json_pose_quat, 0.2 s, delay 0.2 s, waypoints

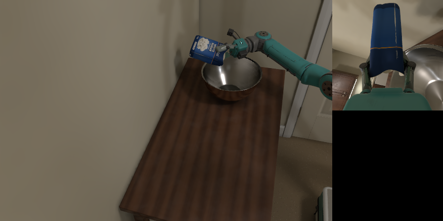R 1016 -333 942, 74 67 4, 28 -25 -93, 60. Camera 822 757 1709, 27 -66 -70, -95 -31 -7
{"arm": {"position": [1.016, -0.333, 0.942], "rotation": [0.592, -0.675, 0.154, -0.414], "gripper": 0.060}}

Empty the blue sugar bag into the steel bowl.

{"arm": {"position": [1.010, -0.333, 0.959], "rotation": [0.593, -0.643, 0.101, -0.475], "gripper": 0.050}}
